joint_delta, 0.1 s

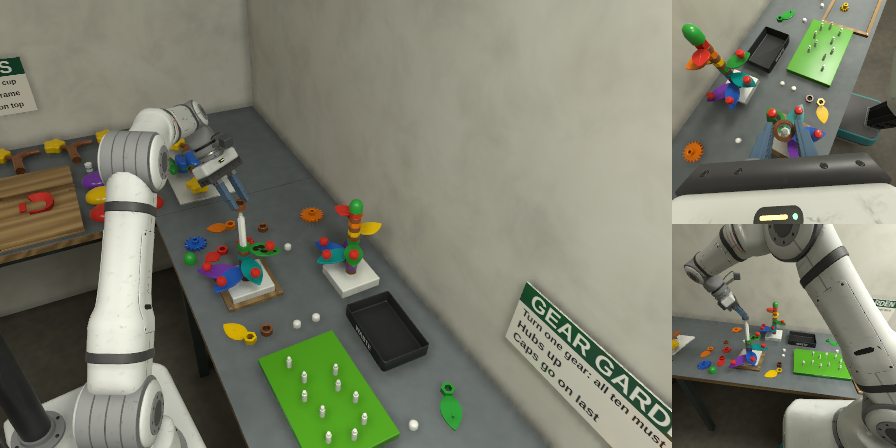R joints -57 38 74 -29 89 -51, 463 411 288, 24 -53 -81, -91 -41 0, 29. Torso joints 516. Base. Camera 65 -543 1037, 46 63 -62, 83 -56 4

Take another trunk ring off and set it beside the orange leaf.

R481500470482505449471 B500500500
